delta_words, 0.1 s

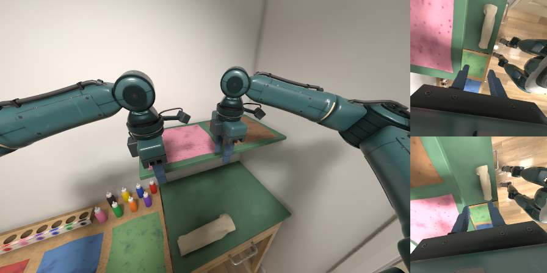R 52 256 339, -8 100 3, 38 6 -92, 41. L -116 259 263, 3 100 6, 37 4 -93, 43. Base. Head -12 30. Camera 1461, 0 50 87, 100 0 0

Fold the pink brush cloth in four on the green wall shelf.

R left 8 up 8 away 29 tipaway 0 L left 15 up 10 away 26 B500500500 E500500
